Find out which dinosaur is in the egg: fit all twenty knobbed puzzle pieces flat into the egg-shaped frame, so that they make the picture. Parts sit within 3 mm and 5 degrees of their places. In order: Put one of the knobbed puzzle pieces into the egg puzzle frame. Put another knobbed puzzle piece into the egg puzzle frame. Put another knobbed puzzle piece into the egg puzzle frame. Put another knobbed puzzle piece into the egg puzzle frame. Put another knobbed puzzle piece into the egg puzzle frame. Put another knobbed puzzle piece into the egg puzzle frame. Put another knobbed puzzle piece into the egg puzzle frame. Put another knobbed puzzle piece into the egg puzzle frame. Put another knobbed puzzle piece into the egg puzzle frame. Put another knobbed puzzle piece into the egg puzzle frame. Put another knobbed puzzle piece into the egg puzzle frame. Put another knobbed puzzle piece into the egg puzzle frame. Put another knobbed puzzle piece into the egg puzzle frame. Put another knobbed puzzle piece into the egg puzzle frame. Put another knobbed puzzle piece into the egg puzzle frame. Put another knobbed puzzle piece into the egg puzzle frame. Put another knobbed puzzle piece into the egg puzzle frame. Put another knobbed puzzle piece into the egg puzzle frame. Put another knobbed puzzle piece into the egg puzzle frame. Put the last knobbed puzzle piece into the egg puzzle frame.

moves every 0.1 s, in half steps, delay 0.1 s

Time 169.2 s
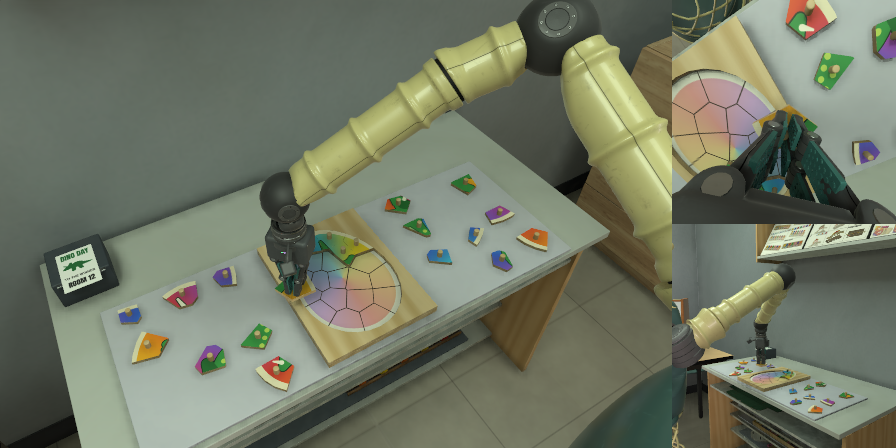C547 R472715411499600500403499526005e571594424

R606504575502482499500e606504542
R604504573499482498500e605506538
R596506567499484498500e597510532
R584514559500486497500e582516526
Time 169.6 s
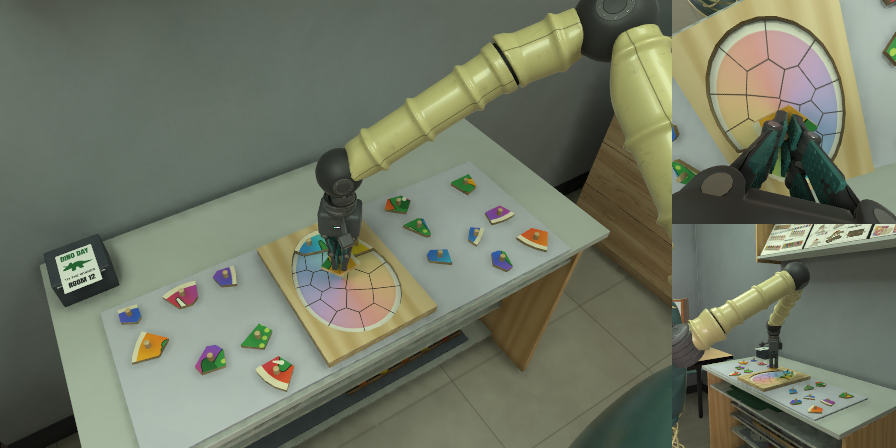C547 R495716427499600500401499512005e595594434

R564518545500490497500e560516519
R539518529502494499500e535512512
R520518514502496499500
R508518503
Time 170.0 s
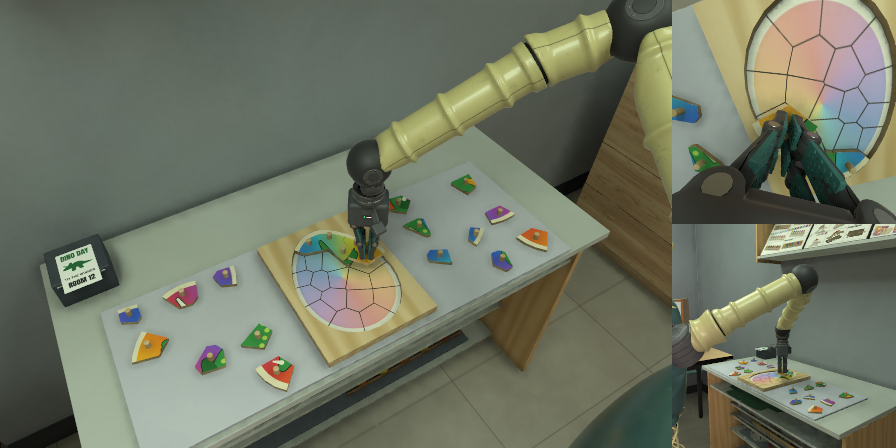C547 R507720436500600500400500506005e609598439

R500514500
R499510498
hold
hold
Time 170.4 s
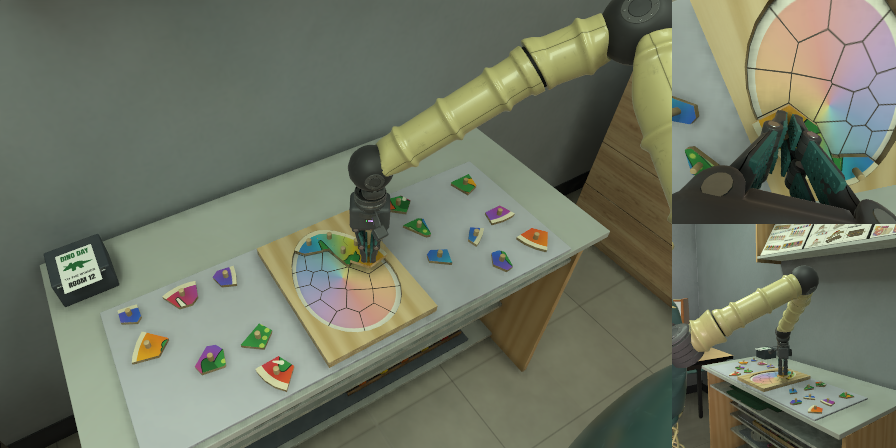C547 R508723436500600500400500505005e608599440

R499500498
hold
hold
R500508500500502500500
R498518501500504500500
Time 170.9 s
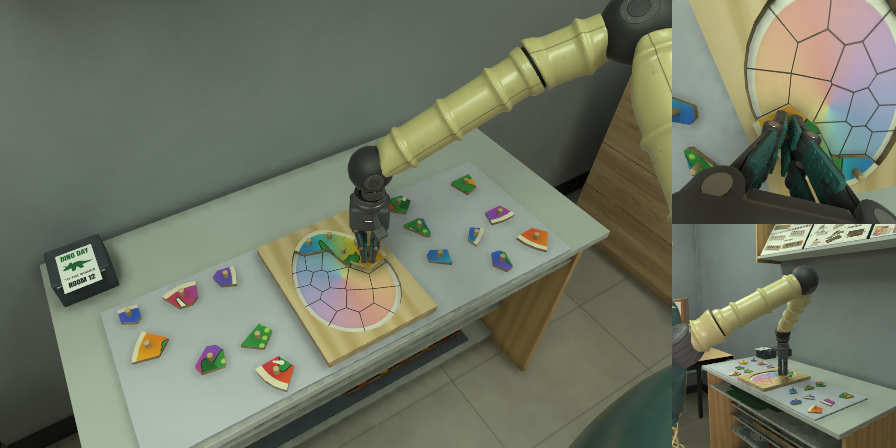C547 R507723436500600500400500505005e608599440

R497522500
R498518501
R500512503
R501508507
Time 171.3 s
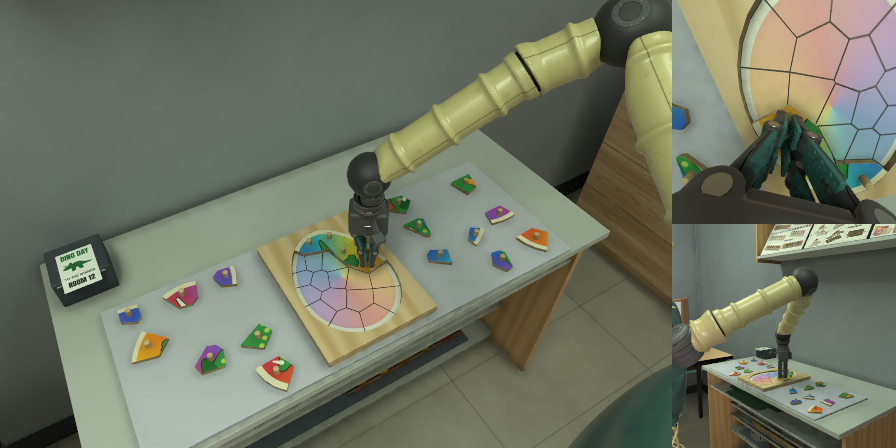C547 R507727436500600500400500507005e606601440

R500506506
hold
hold
R498502501500500500509
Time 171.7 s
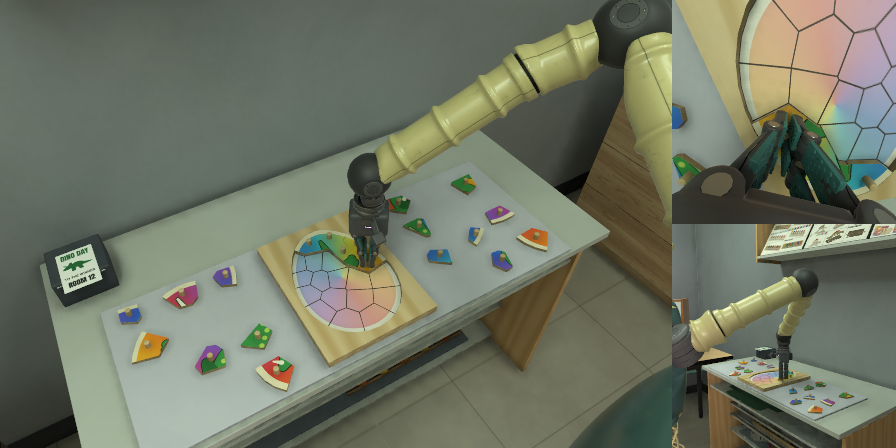C547 R507728437500600500400500507005e606601440

hold
R500502500
hold
R500490500
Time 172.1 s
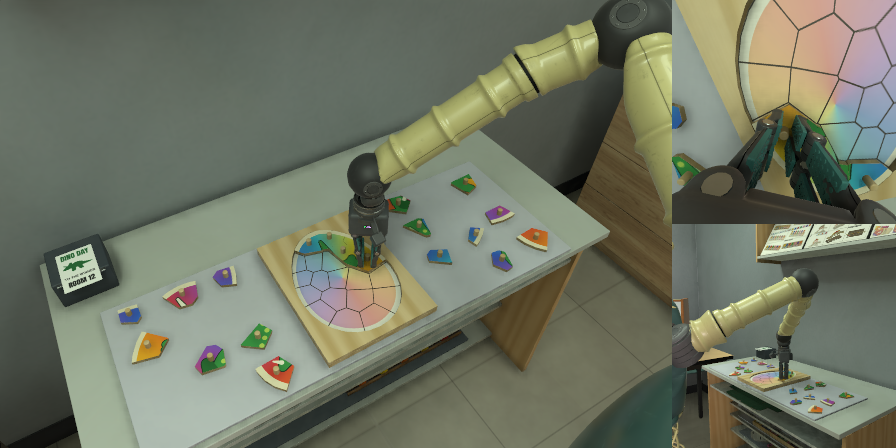C547 R507728437500600500400500507015e606601440

R500472500e514492498
R493460495e512488495
R484462490
R463470482500500500509
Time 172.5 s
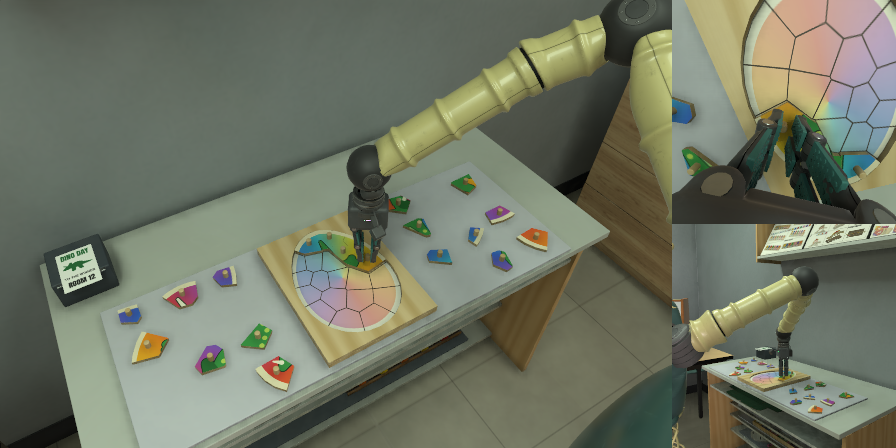C547 R506722437500600500400500507015e608600440

R438480472
R416488459e420496482
R397492452500502500500e404504478
R387494448e395508472
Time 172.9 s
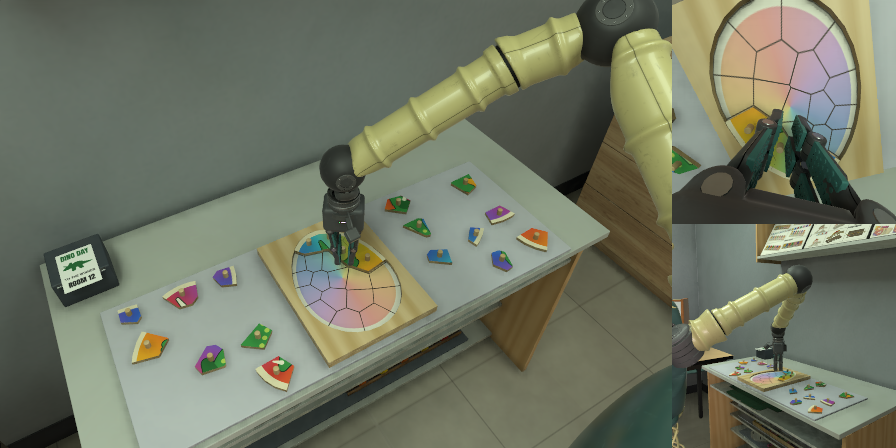C547 R492718430500600500400500507015e597598437

R384494445e392512468
R382494444e393514464
R383496446e396518461
R382498444e398524457
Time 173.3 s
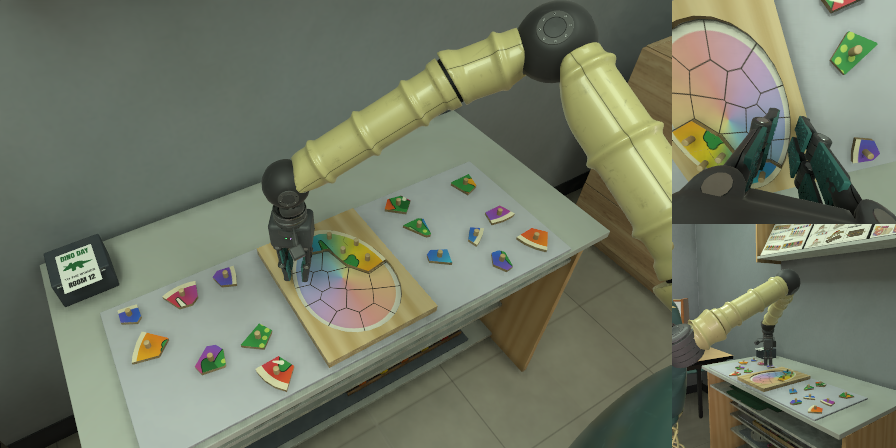C547 R466717418501600500400501508024e574600429

R382498444e400528453
R383500443501502502500e401532448
R383500446e403536444
R383502446e405540440
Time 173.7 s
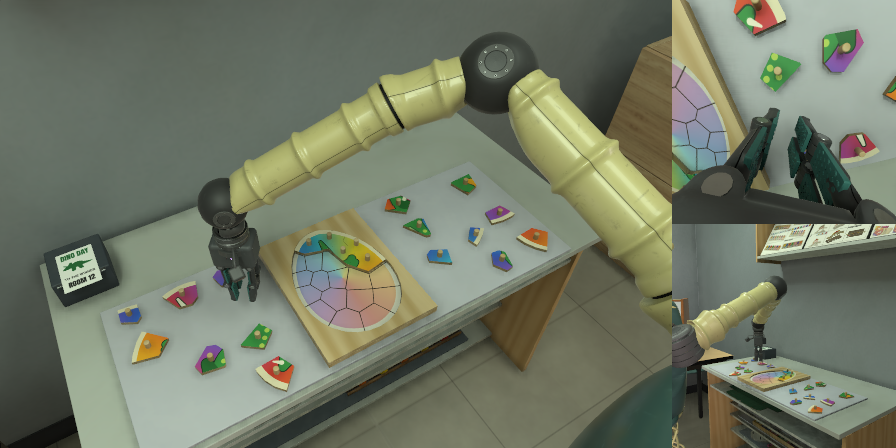C547 R441717405501600500400501509024e551606419

R383502446e408544435
R383508446e408554429
R383518446e408566423
R393524451e414572424
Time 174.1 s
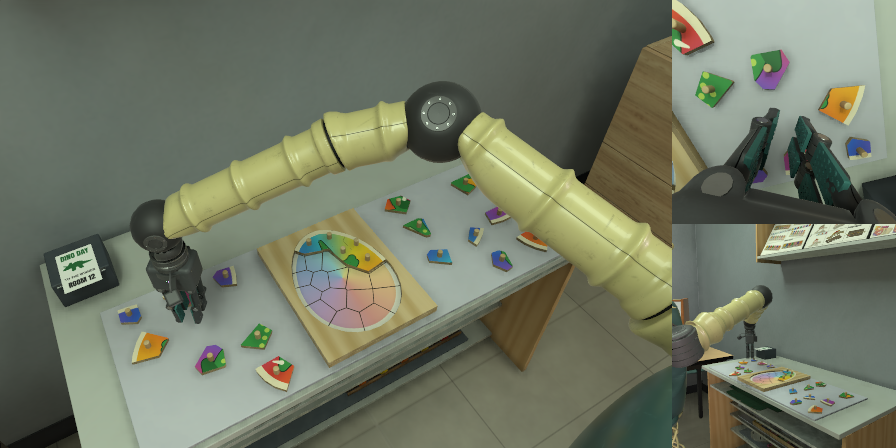C547 R416718393501600499400501509024e530617404

R408524459e428568427
R431522470e447556440
R453522480e464544457
R475518490e482526476
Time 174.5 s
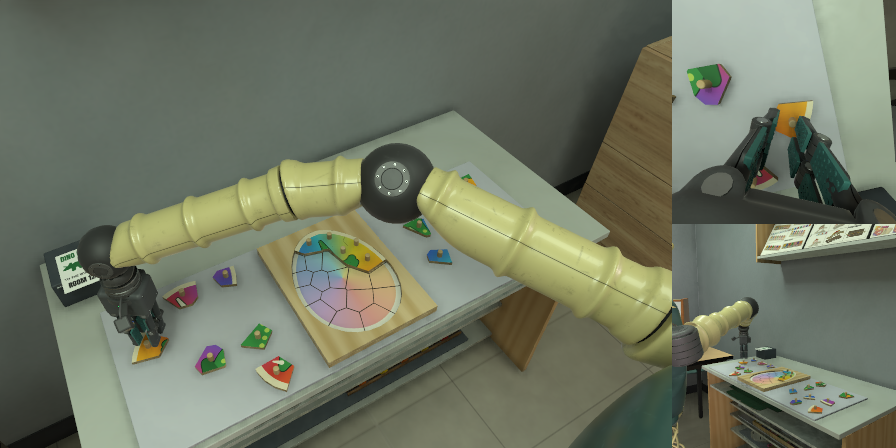C547 R398723384501600499400501509024e514632388

R490508498e493510492
hold
hold
hold
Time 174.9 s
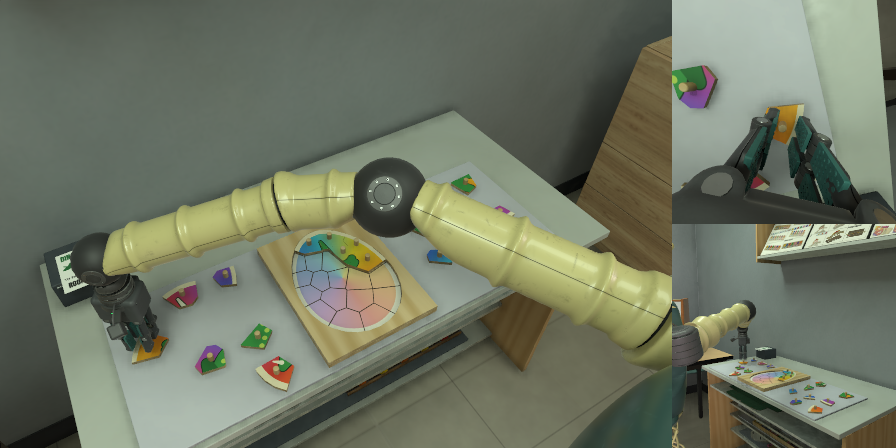C547 R396725383500600500400500509024e511636385

hold
R503500503
R504500505
hold
R500500500
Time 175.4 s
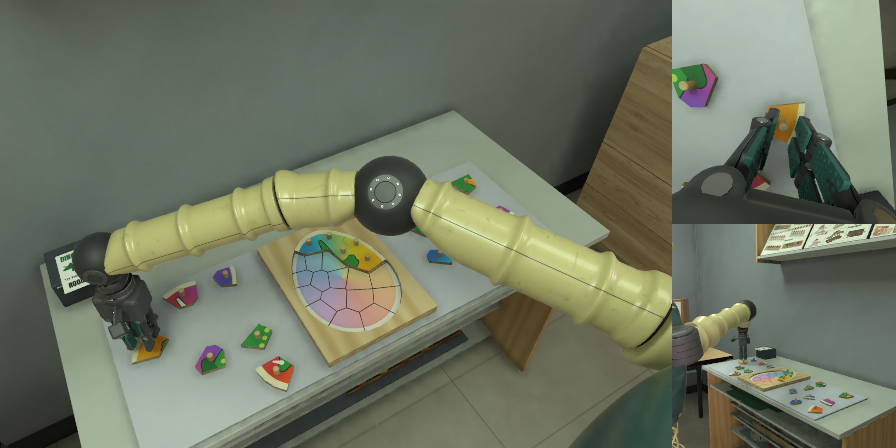C547 R396725384500600500400500509024e512635385

hold
hold
R502512499
R502524499500502500496
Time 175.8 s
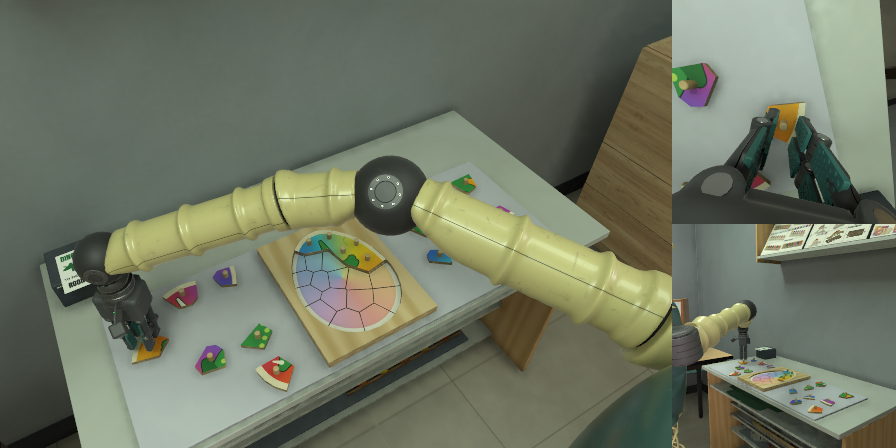C547 R396725384500600500400500509024e512635385

R502526499
R501520502
R500512500
R499506498501500502487
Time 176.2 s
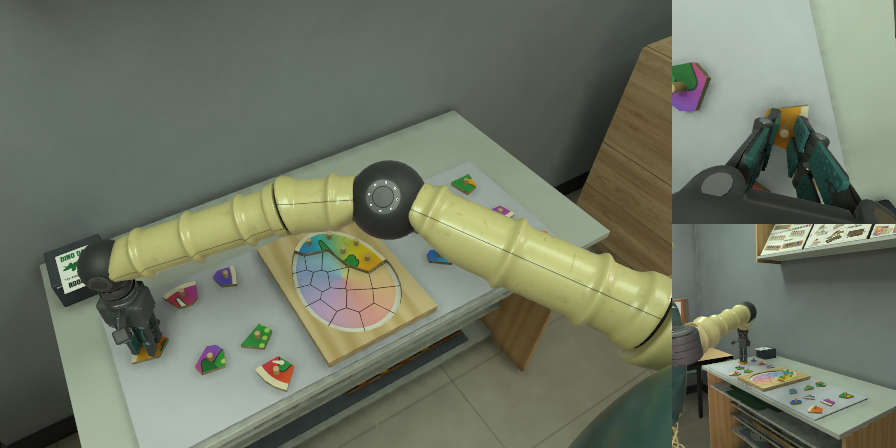C547 R396730384500600500400500510020e511638385

hold
R500500500500500500500
hold
R500496500
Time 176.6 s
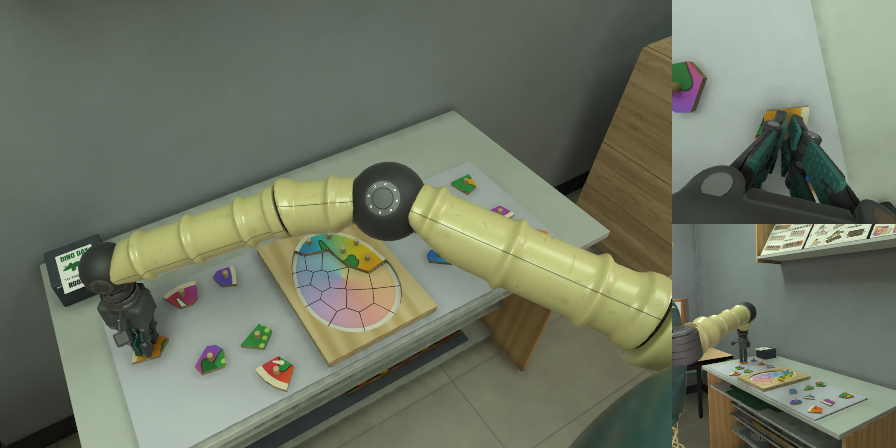C547 R396731384500600500400500510006e511638385

R500478500
R503460500
R513452502500506500500
R528454507500518500500
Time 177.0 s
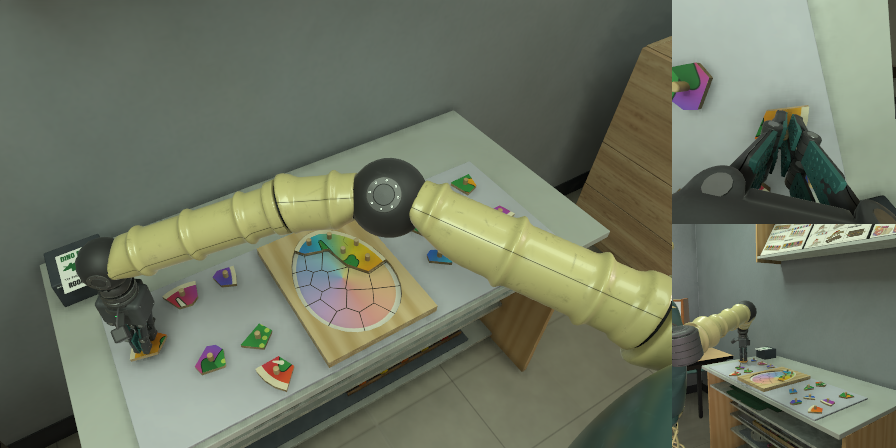C547 R396727384500600500400500510006e512635385

R551460519500534500500e544436544
R578468528500550500500e560424556
R603476535499566498500e576410559
R621480540499578498500e584404556
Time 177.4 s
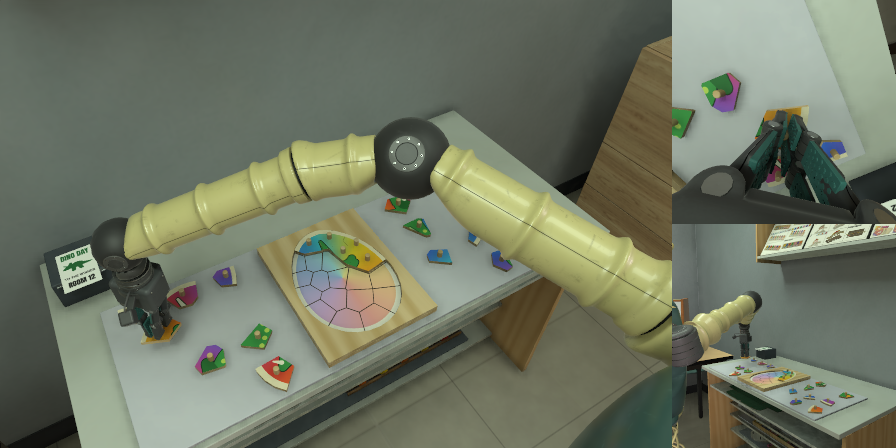C547 R407718388499600501406499533006e521621394

R626486543499582498500
R628492542499584498500
R628496545499584498500
R628496545499584498500e580420518
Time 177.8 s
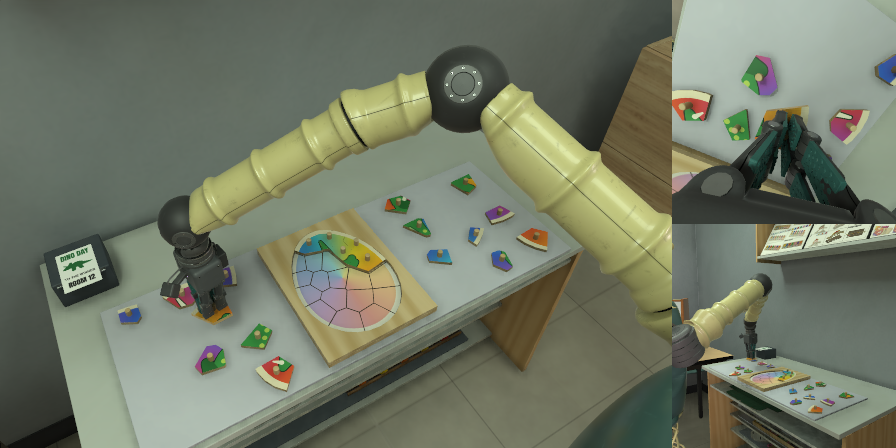C547 R433715397499600501441499581006e539600403

R629496544499584498500e576426510
R629498544499582498500e571428499
R626500543500582497500e566430490
R628500542500584497500e561434484
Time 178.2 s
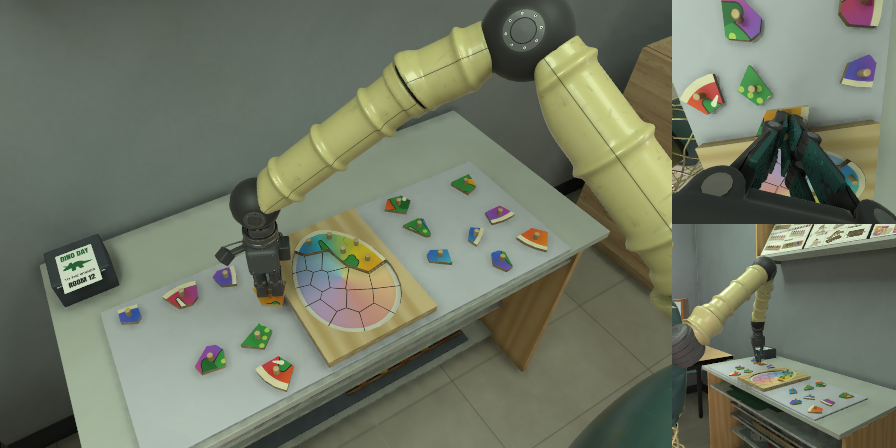C547 R460715406499600500499500600006e556583405

R626500541499584498500
R626500543499584498500
R626502543500582497500
R622504542500580497500
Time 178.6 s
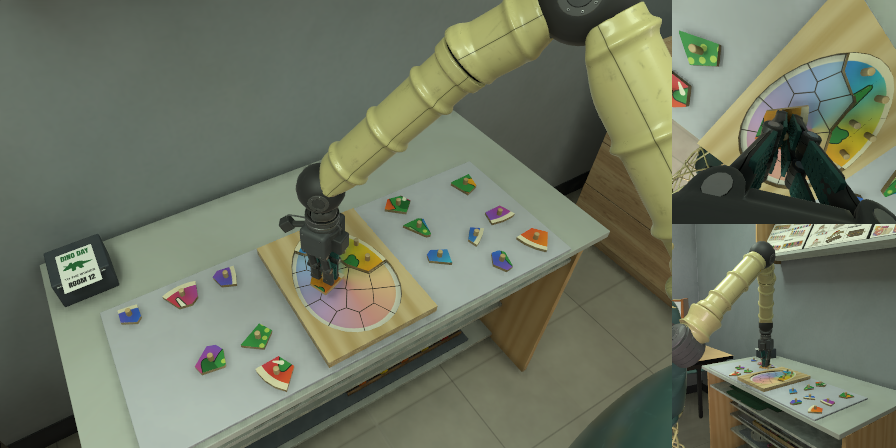C547 R484715414499600500551501586006e569569402

R608510535502572499500e532468482
R589516531502560499500e522480489
R561518521500542497500e506492492
R537518512500524497500e497498497
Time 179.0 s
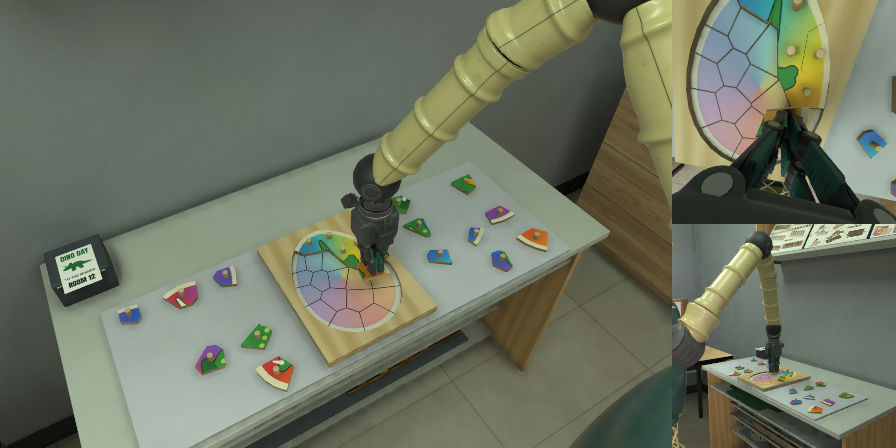C547 R511718424499600500591501541006e577562398

R518518505502510499500e490504501
R505518503500504500500e486508502
R500514500e489508502
R499508498e493506501
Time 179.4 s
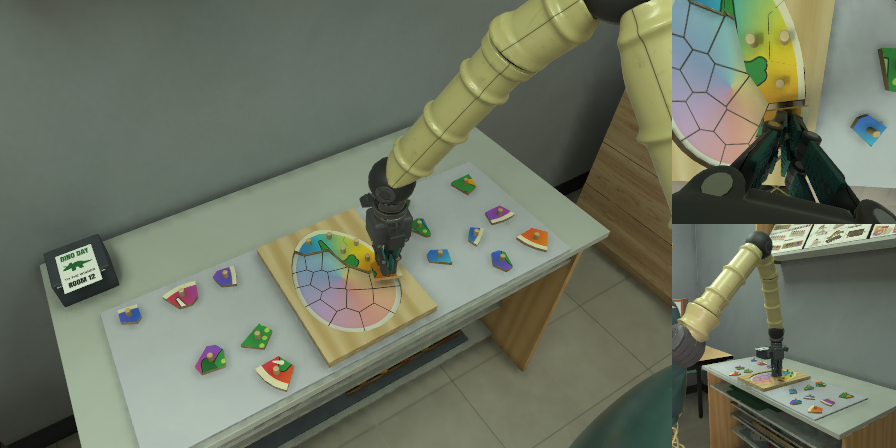C547 R516722426500600500596500530005e575563398

R499502498e497502500
hold
hold
hold
R499498498
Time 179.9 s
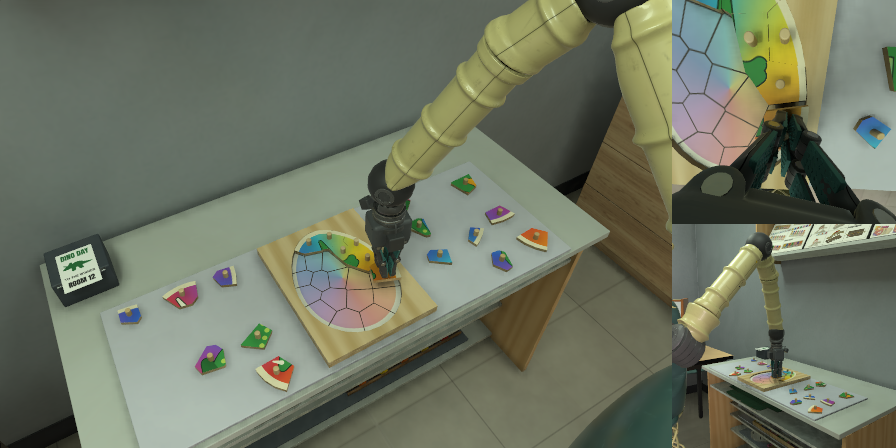C547 R516723426500600500596500530005e575563398

hold
R497498497
hold
hold
hold
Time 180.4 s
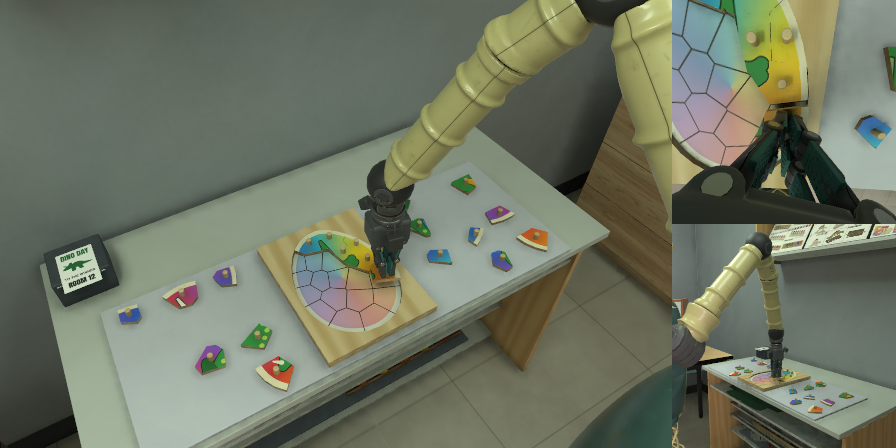C547 R515723425500600500596500530005e574563398

R500510500500502500500
R499520498
R500522500500502500500
R501520502
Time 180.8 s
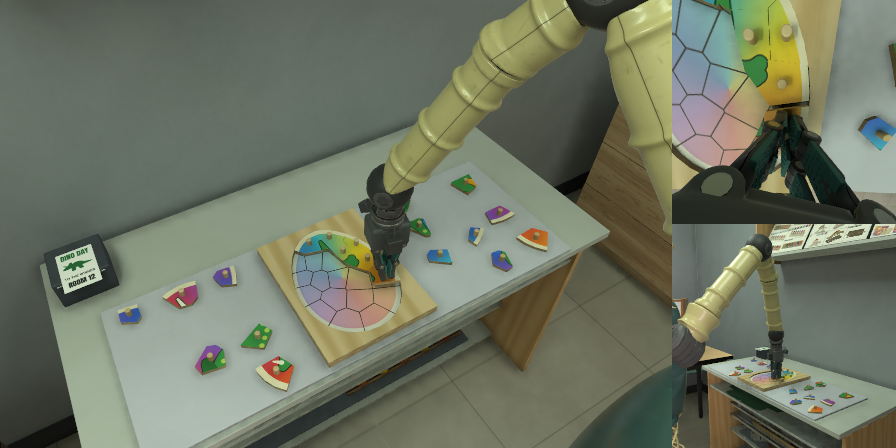C547 R515725425500600500596500529005e573564398

R503514503
R502510506
hold
hold
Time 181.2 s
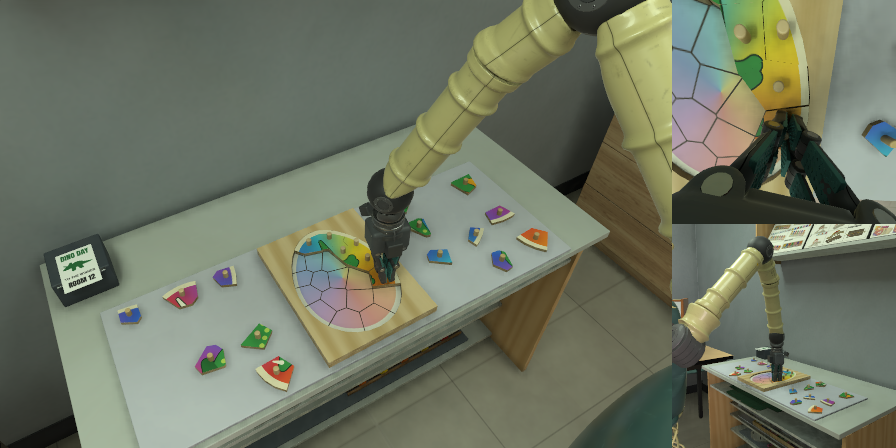C547 R516728426500600500596500528005e571566400

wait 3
R500502500
hold
hold
R500502500500500500509
hold
hold
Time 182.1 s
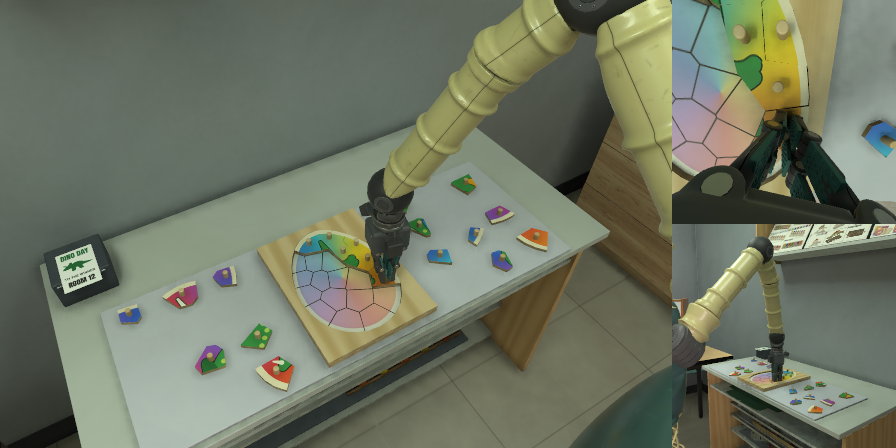C547 R516728426500600500596500528013e571566400

hold
R500490500
R500472500
R506462500
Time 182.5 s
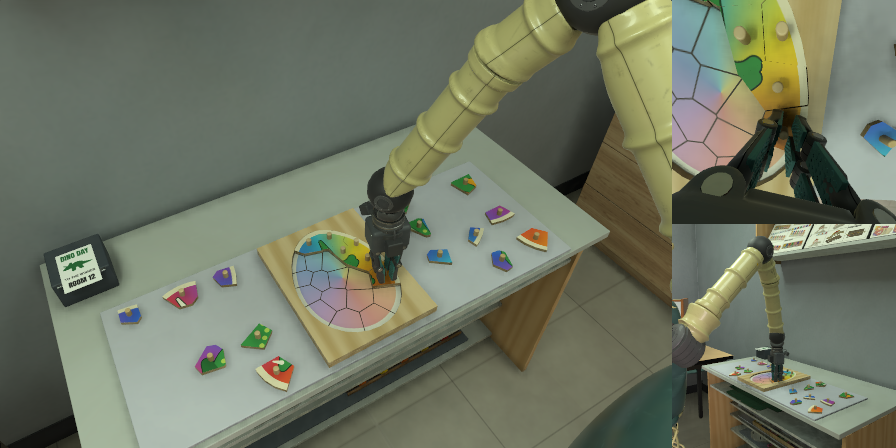C547 R516727426500600500596500528015e572566400

R517462504500502500500
R538472509500504500509
R563478520500504500500e555478505
R588484527499506498500e569480511
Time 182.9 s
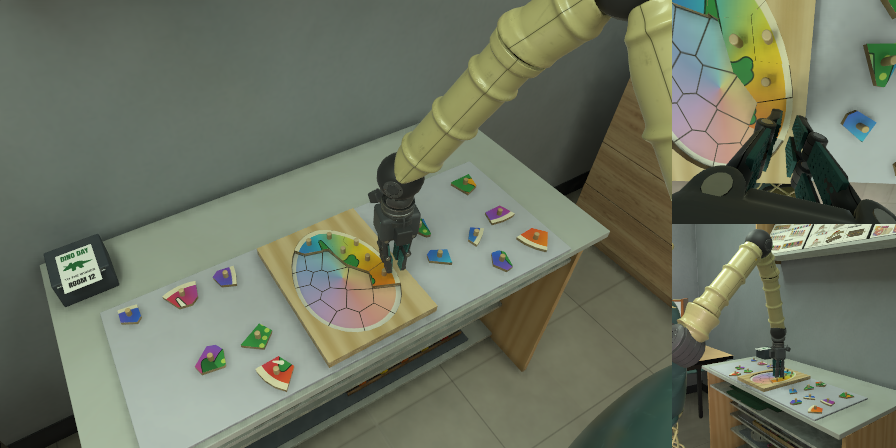C547 R522720428499600500596500526023e578561398

R608488532499508498500e579480513
R618492534500508500500e583482512
R621494535502508499500e583484512
R620496536502508499500
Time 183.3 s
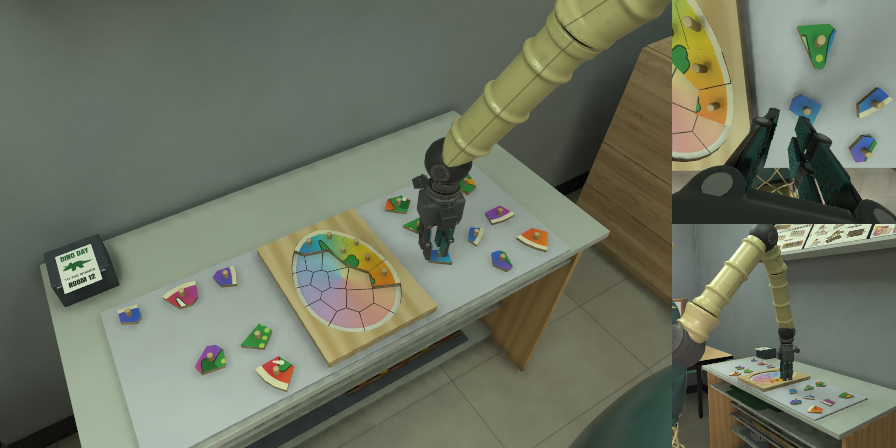C547 R545717436499600500598501521024e595557401

R620498536500508497500
R622500536500508497500
R624500538502508499500
R622506536502510499500e586504507
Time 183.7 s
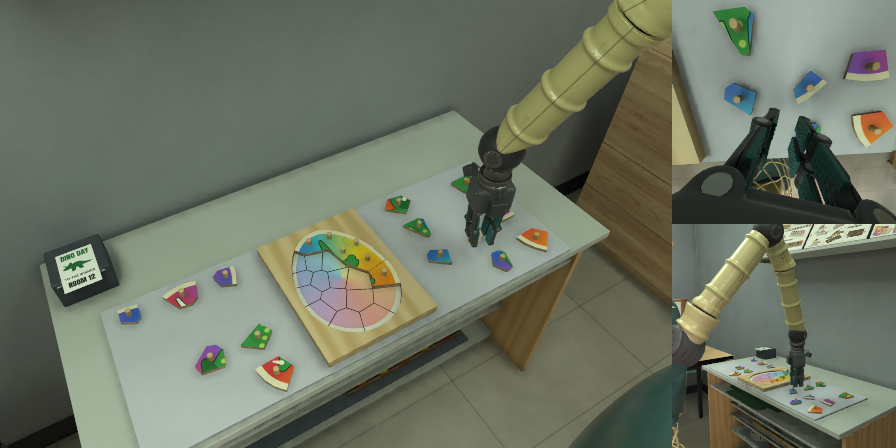C547 R572717444499600500599501515024e614555404

R622516536500510497500e581512514
R613524534500508497500e564516515
R596522530502506499500e550514514
R574522523502504499500e533514513
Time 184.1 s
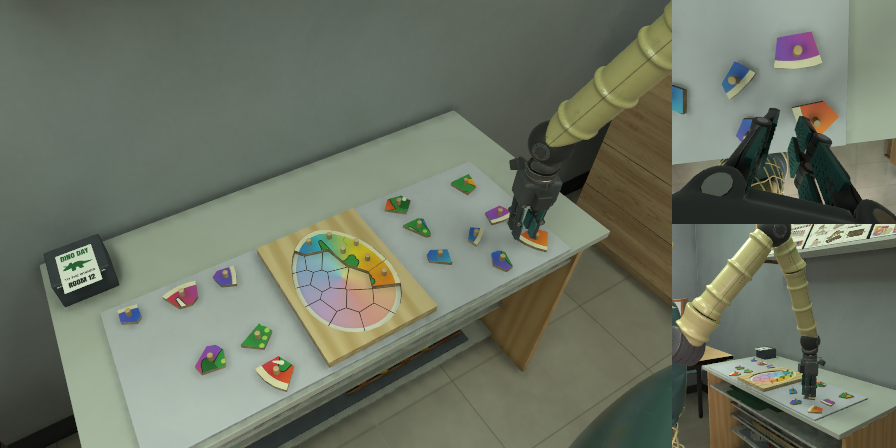C547 R597721452499600500600501509024e633557407

R547520514
R526518509500502497500
hold
hold
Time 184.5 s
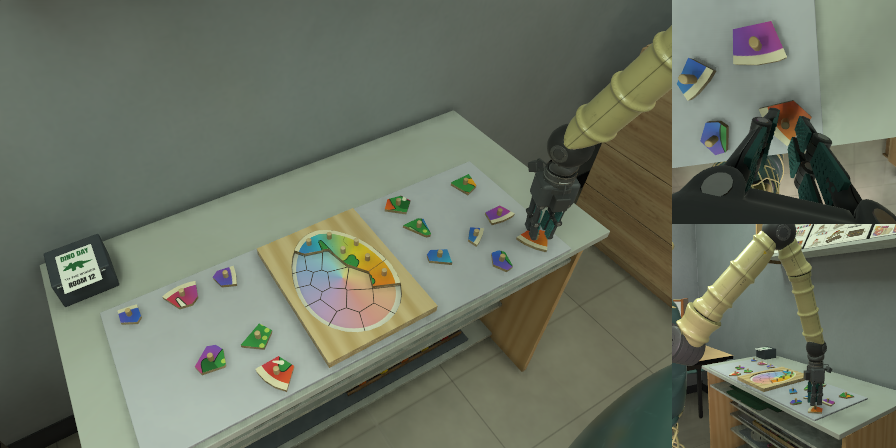C547 R606725455500600500600500507024e639560409

hold
hold
R497500500
R497500500
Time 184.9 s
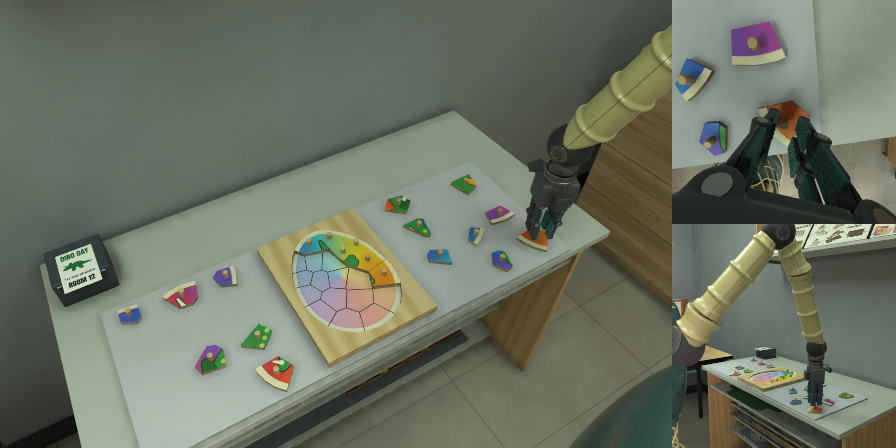C547 R606725455500600500600500507024e638560410

R497500500
hold
R498498501
hold
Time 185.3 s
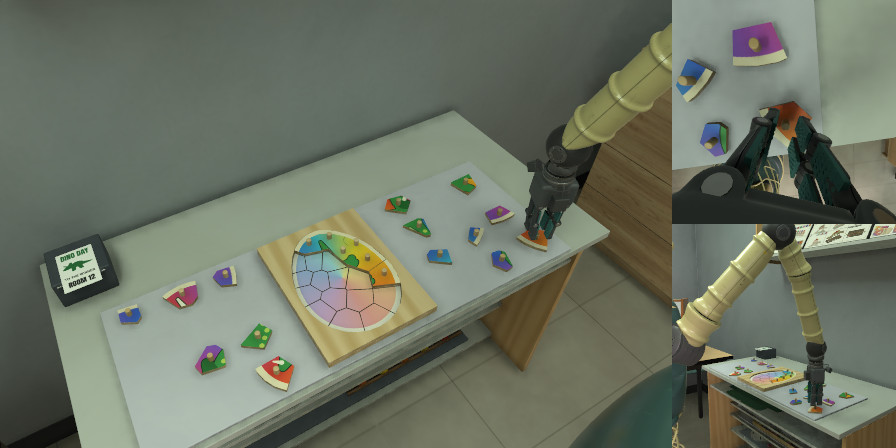C547 R606725455500600500600500507024e638560410

hold
R502512499
R503524500500500500496
R501526502
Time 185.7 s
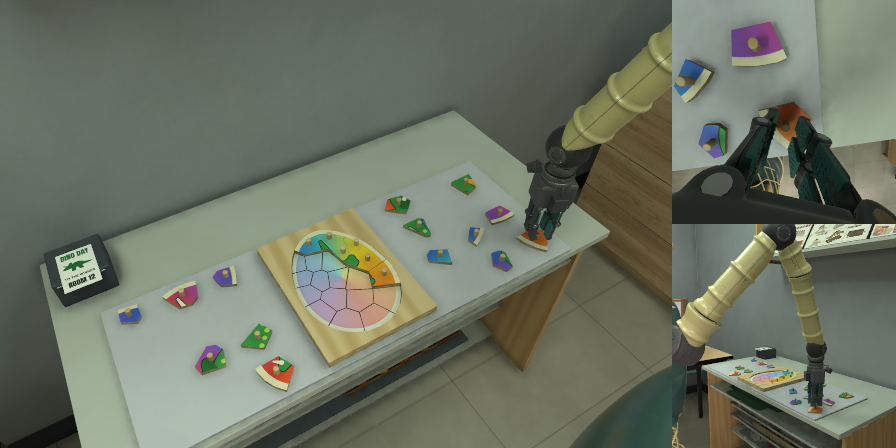C547 R606727455500600500600500507024e637561410

R501518502
R502512499
R500506497500500500487
R499502498
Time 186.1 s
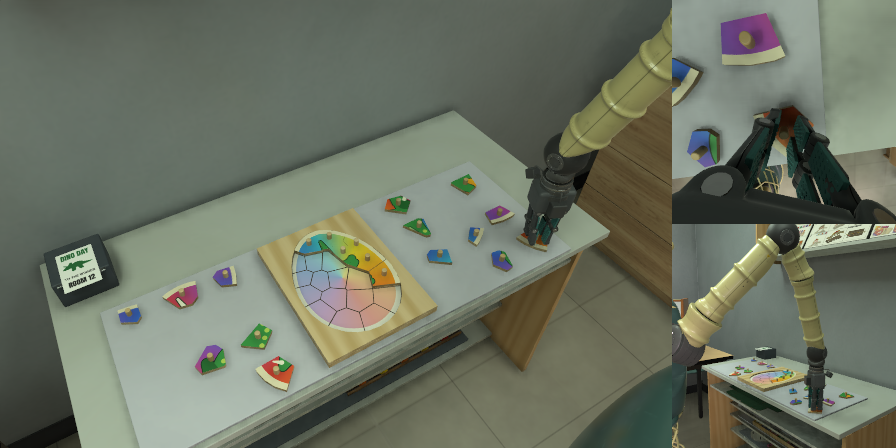C547 R606731455500600500600500507017e636564414

hold
hold
R499496498
R499480498
R497460497
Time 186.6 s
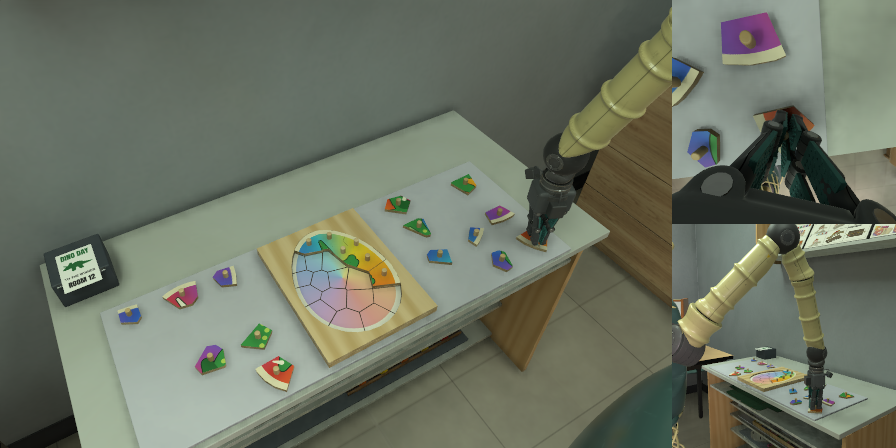C547 R606731455500600500600500507006e635564414

R489452494501492502500
R472454487500484500500e518476469
R448462477500468500500e503482476
R427470466500454500500e490486485
